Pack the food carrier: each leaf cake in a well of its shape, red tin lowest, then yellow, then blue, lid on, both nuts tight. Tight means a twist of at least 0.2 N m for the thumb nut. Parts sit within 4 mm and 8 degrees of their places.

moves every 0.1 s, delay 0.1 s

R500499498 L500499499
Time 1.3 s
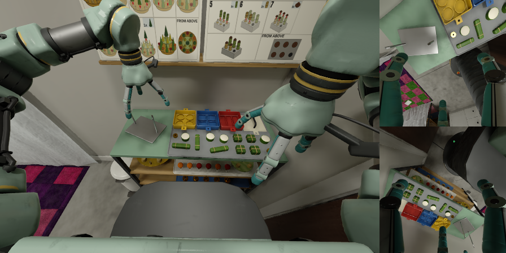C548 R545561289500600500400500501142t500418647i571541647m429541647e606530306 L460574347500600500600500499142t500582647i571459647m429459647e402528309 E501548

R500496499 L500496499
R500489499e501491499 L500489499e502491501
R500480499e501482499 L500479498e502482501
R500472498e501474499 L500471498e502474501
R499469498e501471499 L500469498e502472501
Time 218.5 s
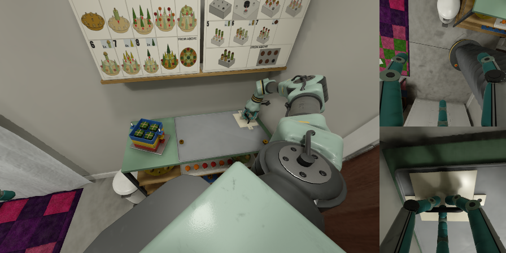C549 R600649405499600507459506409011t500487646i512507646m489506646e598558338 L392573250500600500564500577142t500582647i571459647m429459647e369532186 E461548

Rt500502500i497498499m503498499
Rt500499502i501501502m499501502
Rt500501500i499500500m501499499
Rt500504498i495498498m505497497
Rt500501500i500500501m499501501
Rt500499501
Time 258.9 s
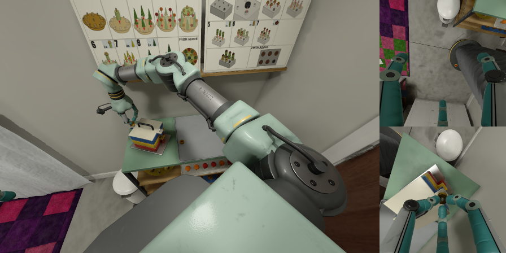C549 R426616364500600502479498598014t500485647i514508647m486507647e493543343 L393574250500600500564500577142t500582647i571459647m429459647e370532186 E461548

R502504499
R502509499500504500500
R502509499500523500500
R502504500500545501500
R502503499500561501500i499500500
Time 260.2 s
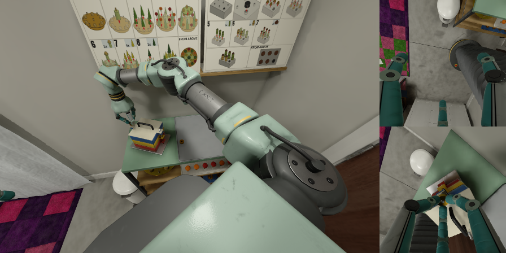C549 R426618365500600502599500511014t500485647i514507647m487508646e493547343 L393573250500600500564500577142t500582647i571459647m429459647e370532186 E461548

R502503499500570501500m500498500
R502503499500570501500i497501500
R502503499500569501500
R502503499500569501500i497502500m500498500
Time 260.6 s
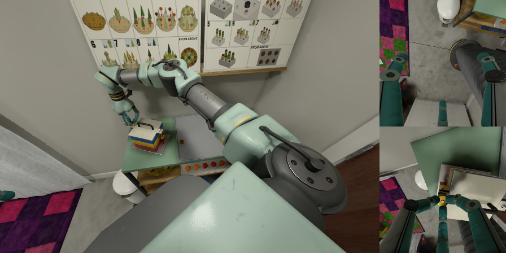C549 R426618365500600501575501434015t500485647i514507647m487508646e493548344 L393573250500600500564500577142t500582647i571459647m429459647e370532186 E461548

R502503499500569501500
R501503499500570501500
R501503499500570501500
R501503500500570501500
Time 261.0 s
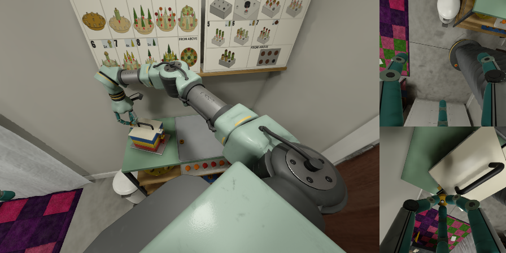C549 R426618365500600501503501400015t500484647i513507647m487507646e493549344 L393573250500600500564500577142t500582647i571459647m429459647e370532186 E461548

R502503500500570502500
R502503500500570502500m501499500
R502503500500570501500
R502503500500570501500t500501500i497503500
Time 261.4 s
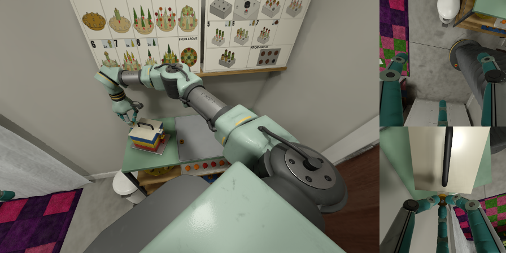C549 R426618365499600501428500431014t500484647i513507646m486507647e494551344 L393573250500600500564500577142t500582647i571459647m429459647e370532186 E461548

R502502500500567501500
R502497500500547500500
R502493500500521500500i497503500
R502492500500485500500
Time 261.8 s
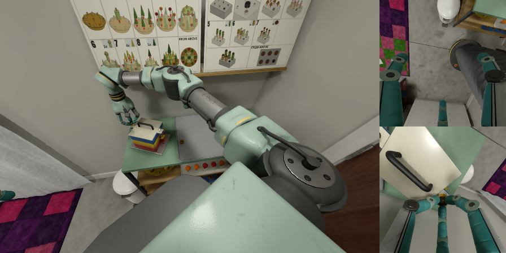C549 R426618364499600502400499500014t500485647i512508646m486507647e494553344 L393573250500600500564500577142t500582647i571459647m429459647e370532186 E461548

R502493500500457500500i501499500m501500500
R503496499500439499500i502498500m500501500
R502498499500433499500
R502498499500431499500i502499500
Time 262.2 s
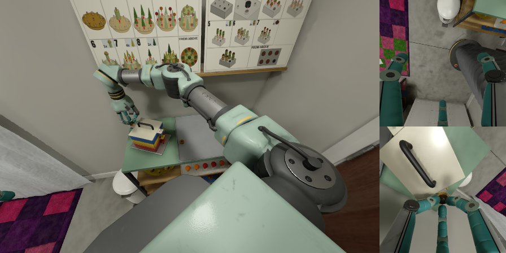C549 R426616364500600501406500465013t500485647i511509647m488507647e494551344 L393573250500600500564500577142t500582647i571459647m429459647e370532186 E461548

R502499499500431499500
R502499499500431499500
R502499499500431499500
R502498500500431500500
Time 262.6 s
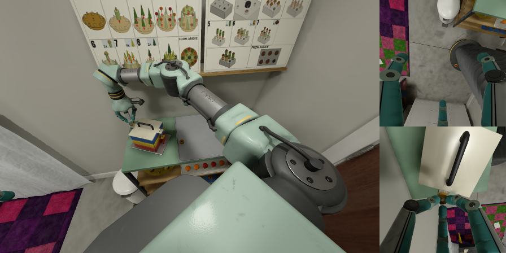C549 R426616364500600501462501407014t500485647i513508647m487507647e494549344 L393573250500600500564500577142t500582647i571459647m429459647e370532186 E461548

R502498500500431500500
R502498500500431499500
R502499499500431499500
R502499499500430499500
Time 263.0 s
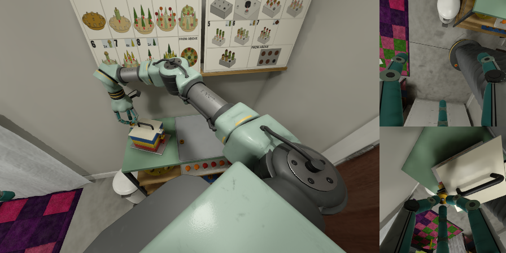C549 R426616364500600501543501410014t500485647i513508647m487507647e494547344 L393573250500600500564500577142t500582647i571459647m429459647e370532186 E461548

R502499499500430499500
R502498499500431499500
R502498499500431500500
R502499499500431500500
